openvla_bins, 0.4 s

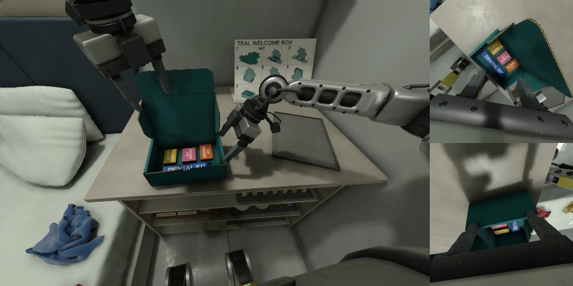R 32 4 459, -52 64 56, 12 71 -70, 100. L -137 -102 308, 7 57 82, 70 -62 37, 64. Base. Head -11 46. Camera 415, 0 -70 -72

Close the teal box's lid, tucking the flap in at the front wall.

128 128 128 128 128 128 232 140 67 134 125 78 85 233 128 128 128 128 128
